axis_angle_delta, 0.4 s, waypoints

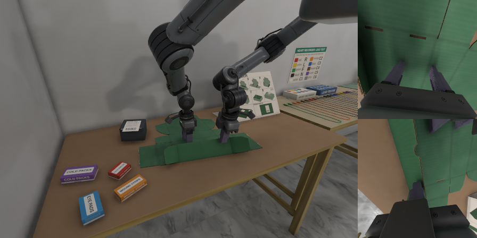R 281 91 66, 18 -8 -98, 89 -41 20, 0. L 437 164 15, -2 -4 -100, 90 -43 0, 65. Base. Camera -110 644 461, 72 -56 -41, -62 -78 -1

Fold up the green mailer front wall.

right position: -5.1 0.9 4.0; rotation: 0.97 0.22 0.07 15.7
left position: -0.6 0.0 -1.0; rotation: -0.73 0.61 -0.31 0.6; gripper: 6.6
base: 0.0 0.0 0.0
